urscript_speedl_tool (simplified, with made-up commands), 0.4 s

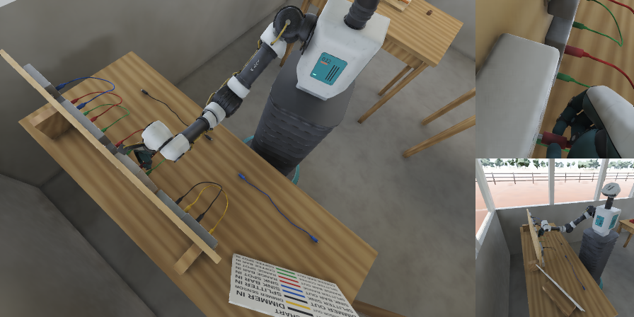R -267 840 298, -4 87 -48, -65 35 68, 2, tips 17 34 106, 18 57 108, 6 45 62, -10 43 56, -22 41 51. Base. Camera 1009, 10 92 38, 99 -11 0

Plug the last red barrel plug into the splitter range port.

speedl(in_tool([0.005, -0.001, 0.003, -0.02, 0.00, 0.05]), a=5)
rq_move(255)
set_thumb([0.006, 0.032, -0.024])
set_index([0.006, -0.025, -0.021])
set_middle([0.000, -0.003, 0.003])
set_ring([0.000, -0.002, 0.000])
set_little([0.000, 0.000, 0.000])
set_base([0.000, 0.000, 0.000])
